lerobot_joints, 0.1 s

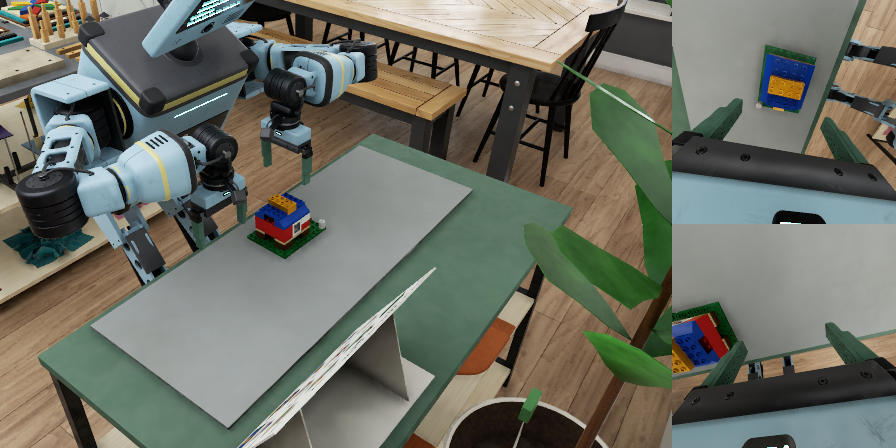R joints 126 48 -89 126 97 -93 -99, 403 -183 150, -1 0 -100, -3 -100 0, 110. L joints 129 21 -83 113 101 -96 1, 403 36 198, 0 0 -100, -100 3 0, 110. Torso joints 367. Base. Camera 1175 -880 938, -45 66 -60, 81 59 4
{"right_j1.pos": 125.7, "right_j2.pos": 47.5, "right_j3.pos": -88.7, "right_j4.pos": 126.4, "right_j5.pos": 96.8, "right_j6.pos": -92.5, "right_j7.pos": -99.0, "right_grip.pos": 100, "left_j1.pos": 128.5, "left_j2.pos": 21.0, "left_j3.pos": -83.2, "left_j4.pos": 112.9, "left_j5.pos": 101.0, "left_j6.pos": -95.6, "left_j7.pos": 1.0, "left_grip.pos": 100, "t1.pos": 366.7, "forward.pos": 0.0, "left.pos": 0.0, "turn_left.pos": 0.0}

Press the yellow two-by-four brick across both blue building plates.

{"right_j1.pos": 125.8, "right_j2.pos": 47.5, "right_j3.pos": -88.6, "right_j4.pos": 126.4, "right_j5.pos": 96.8, "right_j6.pos": -92.6, "right_j7.pos": -98.9, "right_grip.pos": 100, "left_j1.pos": 130.2, "left_j2.pos": 27.5, "left_j3.pos": -80.3, "left_j4.pos": 115.5, "left_j5.pos": 104.6, "left_j6.pos": -99.0, "left_j7.pos": -1.9, "left_grip.pos": 100, "t1.pos": 366.6, "forward.pos": -0.1, "left.pos": -0.1, "turn_left.pos": 0.0}
